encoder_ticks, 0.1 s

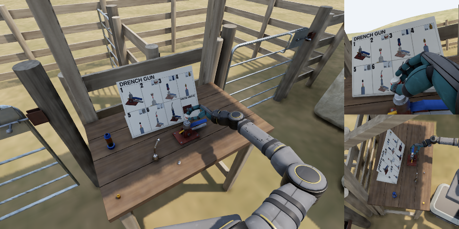R joints 71 88 79 85 -9 33 -21, 601 -25 148, 9 88 -46, 98 0 18, 17, tips 11 22 104, 18 52 105, 3 51 106. Torso joints 592. Base. Camera 22 145 710, 72 -11 -68, -15 -99 0
2855,3046,2952,3015,1951,2421,1804,17,11,22,104,18,52,105,3,51,106,592,0,0,2048

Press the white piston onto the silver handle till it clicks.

2857,3039,2952,3025,1953,2413,1811,29,12,13,103,18,61,105,3,61,105,592,0,0,2048
